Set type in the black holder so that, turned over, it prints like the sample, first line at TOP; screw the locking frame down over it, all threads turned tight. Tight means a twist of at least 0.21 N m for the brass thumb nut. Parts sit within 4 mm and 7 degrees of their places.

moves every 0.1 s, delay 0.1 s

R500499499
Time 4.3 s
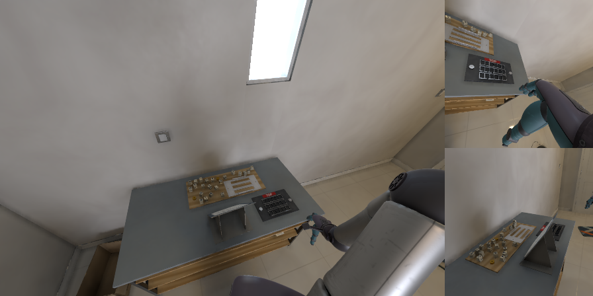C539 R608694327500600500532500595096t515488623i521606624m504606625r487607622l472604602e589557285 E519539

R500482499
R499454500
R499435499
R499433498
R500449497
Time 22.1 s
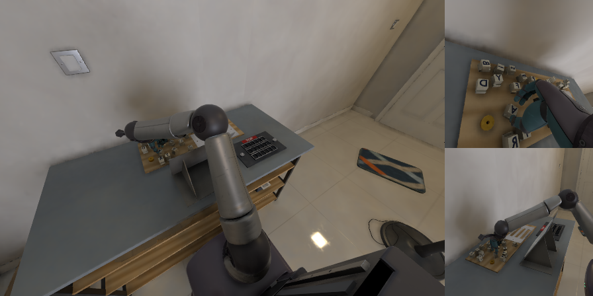C544 R414643393500600500507500600030t515525624i524569625m506569625r490540566l479539560e491558333 E469544

R501508500
hold
hold
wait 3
Rt500506500i500496500m500495500
R501500500
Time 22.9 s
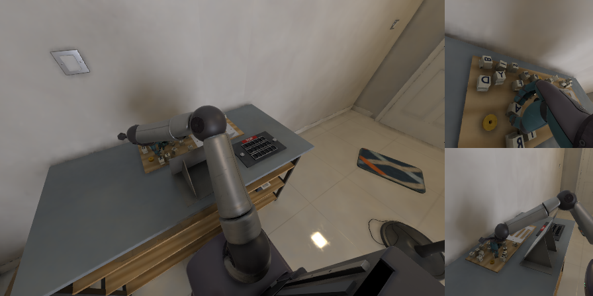C544 R414645393500600501507499600029t515525624i524569625m506569625r490540566l479539560e490559333 E469544

R501501500i500495500m500495500
Rt500505500i500495500m500495500
Rt500499500i500495500m500499500
R501498499t500503499i500499500m500498499
R501491499t500508497i499498499m500497498r500500498l500500498
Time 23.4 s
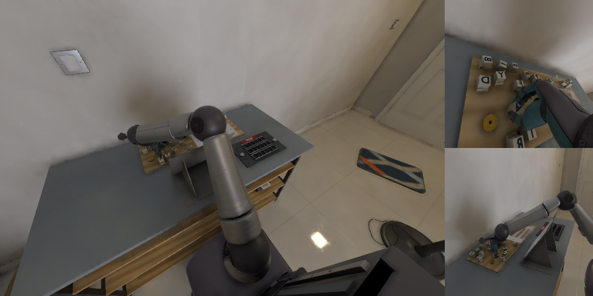C544 R414646394500600501507499600020t515529625i524563626m506564626r490540566l479539560e490559333 E469544

R501482499t501514496i499497499m500495498r500500497l501500497
R501472500t501514496i499495498m500494498e506494497
R502466500500501500500t501512497i499494498r500500497l501501497e508493496
R508468500499504500500i499493498m500493497r500500497
R516473501500508500500l500500498
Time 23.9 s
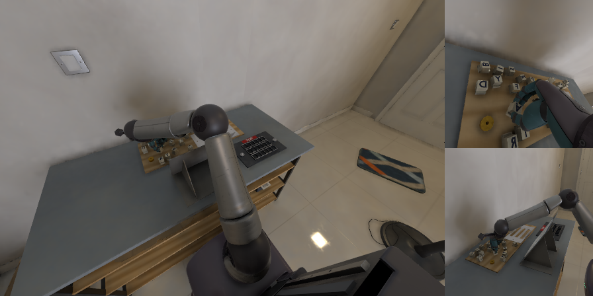C544 R414637393500600501507499600018t515531624i523564625m506563625r490540563l479540556e493556332 E469544

R531481502500516500500r500500497l500500498
R546490503500524500500
R564495505500533500500r500501497l500501498
R576499506499540500500e517489492
R583499507500544500500e519491494
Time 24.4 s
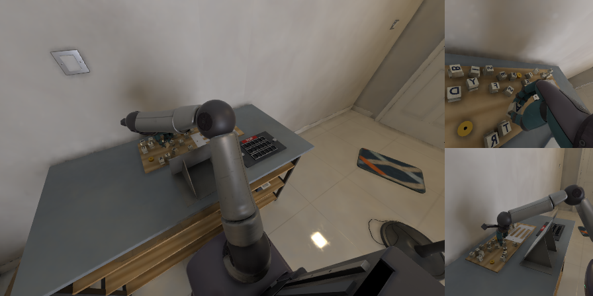C544 R431631395499600501537500593018t515531624i523563625m506563625r490541559l479540553e498551327 E469544

R586500507500545500500i500494498r500501498l500501498e519493497
R586500507500546500500
R586500507499546500500
R586500507499546500500t501513496m499494498r499501499
R587499507499546499500e519501506
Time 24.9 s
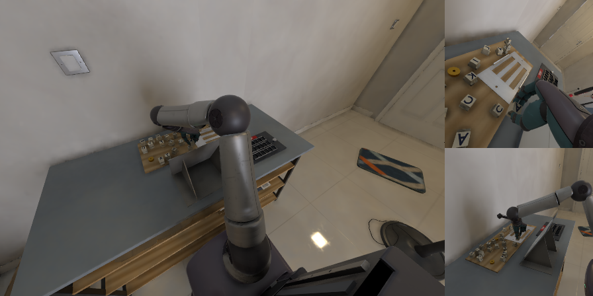C544 R466631398499600501586501551018t515531624i524563625m507563625r490542556l478541551e506548325 E469544

R587499507499546499500e521504509
R587500507499546500500e522507512
R586501507499546500500e522509513
R586500507500545500500e523511515
R585500507500545499500e524514518
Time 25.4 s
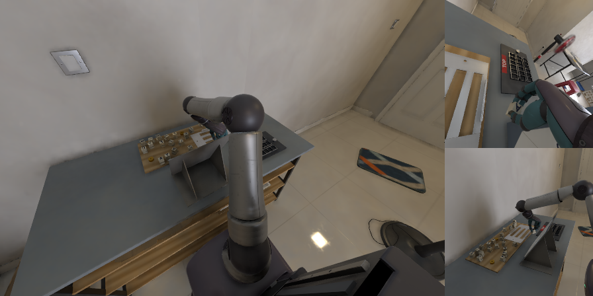C544 R502631401499600500599501487017t515531624i524563625m506563625r489542556l478542551e515550329 E469544

R585501506500545499500
R584503506499545500500
R581504506499543500500
R571504505499537500500
R558505504500530500500e526524519
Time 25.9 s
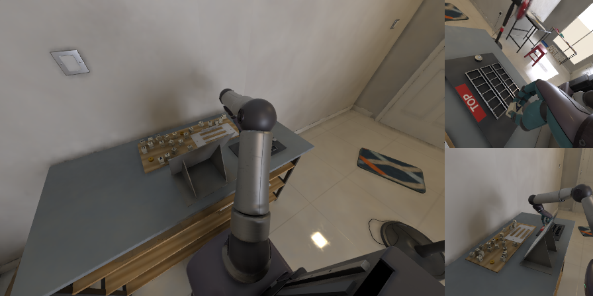C544 R536632404499600500571500429017t515531624i524563625m506563625r489542556l478542551e526559338 E469544

R540504502500521500500
R524503501500513499500
R511504500500506499500
R504506499
R501507499
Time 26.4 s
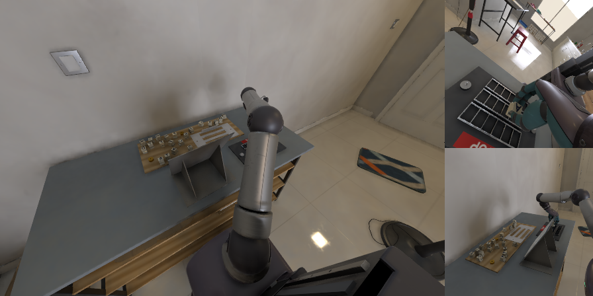C544 R550634405500600500551500414017t515531624i524563625m506563625r489542556l478542551e531564342 E469544

R500506499
R499504499
R499503499
hold
R500500499
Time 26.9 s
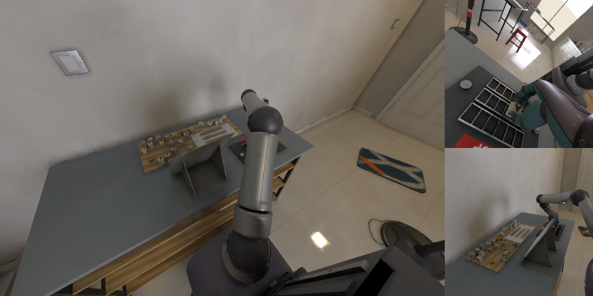C544 R550637405500600500551500414017t515531624i524563625m506563625r489542556l478542551e531565342 E469544

hold
hold
hold
hold
R498499498
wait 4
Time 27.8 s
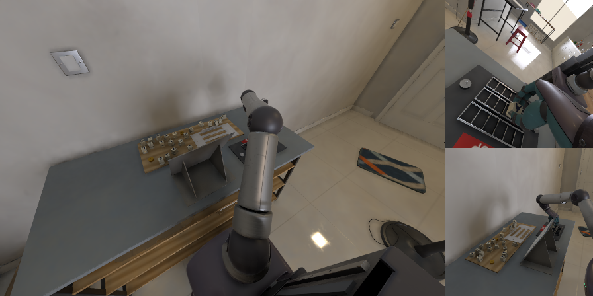C544 R550637405500600500551500414017t515531624i524563625m506563625r489542556l478542551e531564342 E469544

R500499498
R500500497499500501500
R500501496
R500502497498500500500
R500503497
R500505498
R500508499
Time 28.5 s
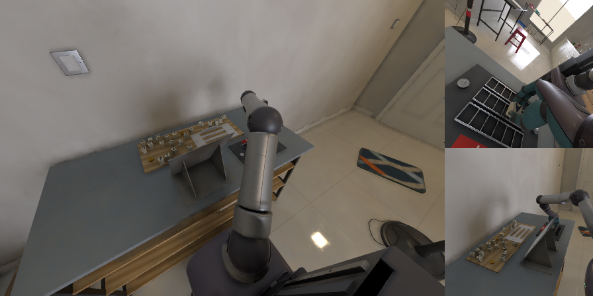C544 R550638404500600498551498414017t515531624i524563625m506563625r489542556l478542551e531565342 E469544

R500511499
R500511499
R500510499
R500508499t502512497i498494498m500494498r500501500
R500507499
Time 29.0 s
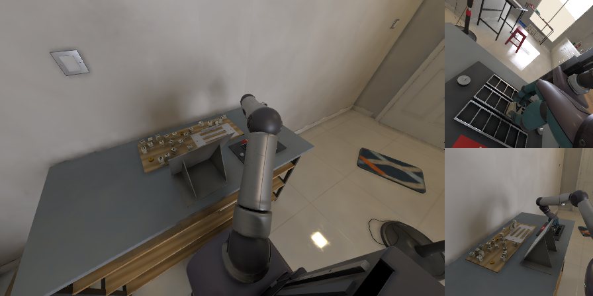C544 R550643404500600498551498414018t515531624i524563625m506563625r490542556l478542551e531566343 E469544

R500507499
R500507499
hold
hold
hold
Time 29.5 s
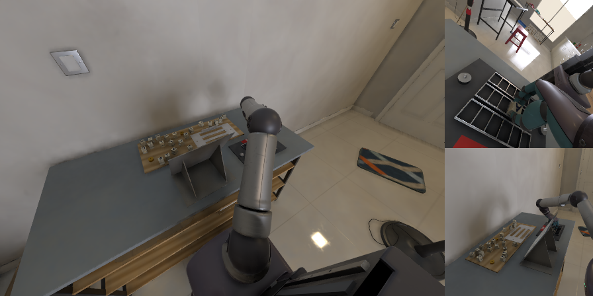C544 R550645404500600498551498414018t516531624i523564625m506563625r490543556l478542551e531567344 E469544

hold
Rt501506498i500497499m500497499
R500497499t500501500i500499500m500499500
R500493499t500498500i500502500m500502500
R500487499t500497500i500503500m500503500
R500476499e502494495
R499468499500499500500
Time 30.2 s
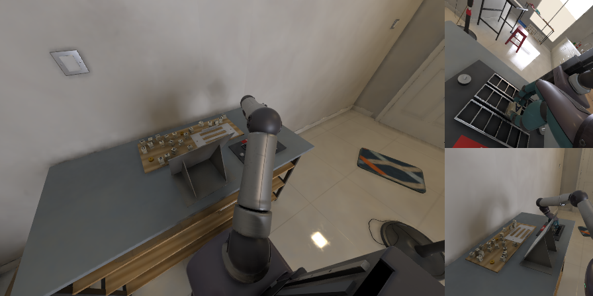C544 R550642404500600498551498414024t516528624i523567625m506566625r490543556l478542551e531566343 E469544

R493467499500497500500t500499500m500501500r500500503l500499501
R484472500500493500500t500499500r500500504l501498505
R468482501500486500500r500499504l500499504
R453490502500479500500r500497505l500499503
R435496504501472500500r500498505l500500502
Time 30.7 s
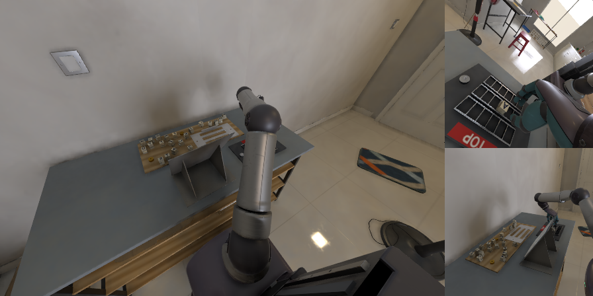C544 R541632405500600498562498422025t515527624i523567625m506567626r490542561l478540555e527561340 E469544

R422498505501466500500r500498503e468489492
R414499505501463500500r500500502l501500502e466491493
R412499505501461500500r500500502e466494494
R412499505501461500500l501500502e465497495
R412499505500461500500e465500497
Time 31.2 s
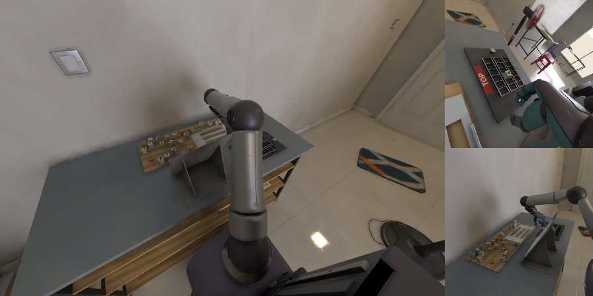C544 R507631407501600499593499464025t515527624i523567625m506567626r490540566l479539558e513557337 E469544

R412499505500461501500l500500502e465503498
R412500506500461501500e466505499
R412501506501461501500e466508500
R412501506501462501500e466511501
R413503505501462501500e466513501
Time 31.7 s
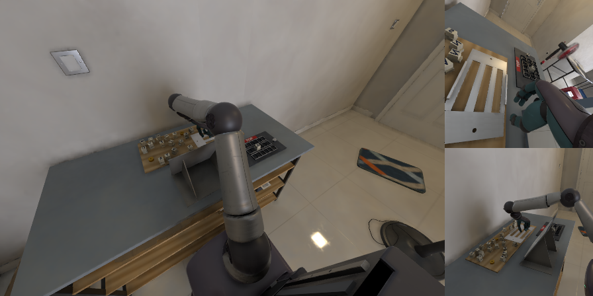C544 R470632410501600499598499520025t515527624i523567625m506567626r490540566l478539560e498559337 E469544

R417503505501464501500e467515501
R428505504501468501500e471515501
R441505504501473501500e476514501
R460504503501481501500e484510501
R477503502501489501500
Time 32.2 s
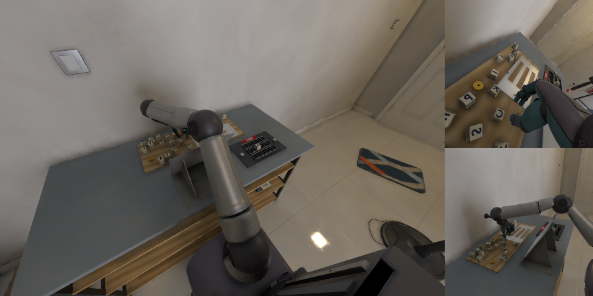C544 R441633412500600500580500560025t515527624i523567625m506567626r490540566l478539560e487565337 E469544

R490501501
R497500500
R500499500500499500500
hold
R502499499500500500500
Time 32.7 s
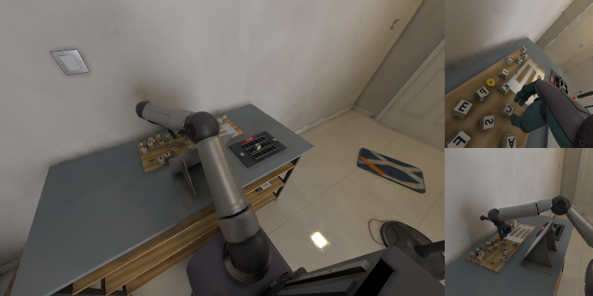C544 R438634413500600500577500564025t515527624i523567625m506567626r490540566l478539560e486566337 E469544

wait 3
R501499500
hold
R501504501t500498500i500502500m500502500
R502513503
R503522504
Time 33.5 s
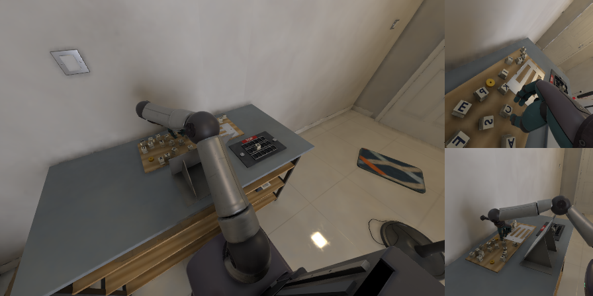C544 R438634413500600500577500563027t515526624i523568625m506568626r490540566l478539560e485566337 E469544

R504528504
R503525502
R502519501
R501511500
R501505500
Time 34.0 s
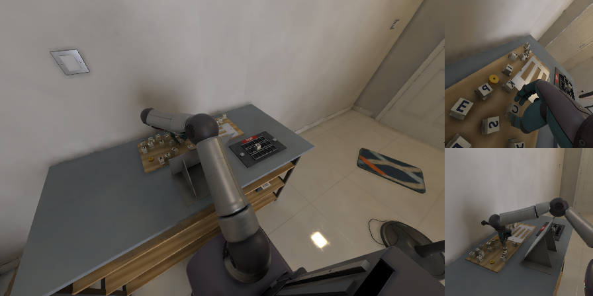C544 R439644414500600500577500563029t515525624i523569625m506569626r490540566l478539560e485569339 E469544

hold
hold
R501499499499501500500
hold
hold
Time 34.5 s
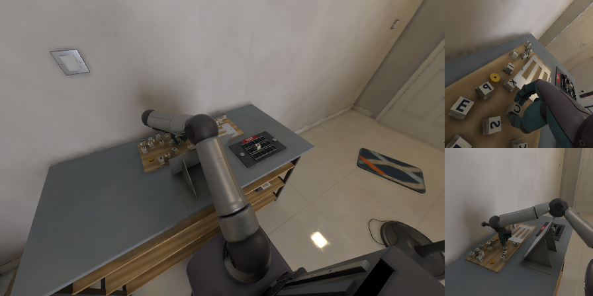C544 R439645414500600500578500563029t515525624i523569625m506569626r490540566l478539560e485570340 E469544

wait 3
R502500500
hold
hold
R502499500
hold
R501499500
hold
Rt500505500i500496500m500494500
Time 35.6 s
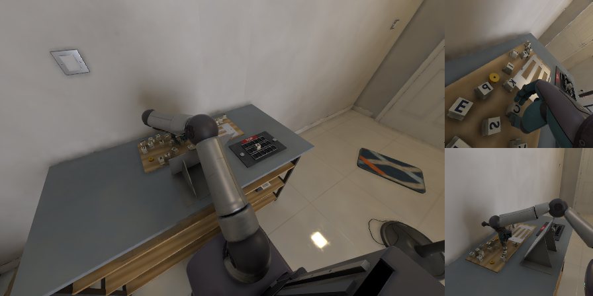C544 R439645414500600500578500563029t515525624i523569625m506569626r490540566l478539560e485570340 E469544

hold
R501500500t500505500i500496500m500494500
R501501500t500504500i500496500m500494499
Rt500499500i500496500m500499499
R501500499i500496500
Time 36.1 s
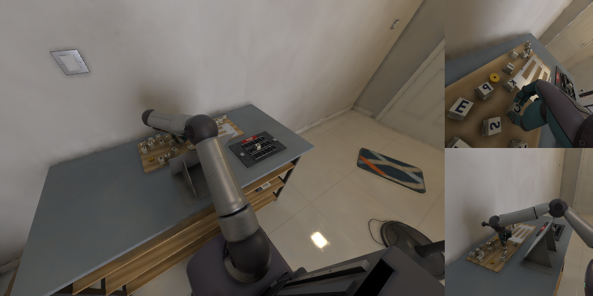C544 R439645414500600500578500563020t515528625i524563625m506563626r490540566l478539560e485570340 E469544

R501498499t500504499i500500499m500498499
R501491499t501511497i500499499m500495498r500500498l501500498
R501482499t501516496i499497499m500493498r500500497
R501472500i499495499l501500497e504494497
R502466500t500512497i499494499m500492498r500500497
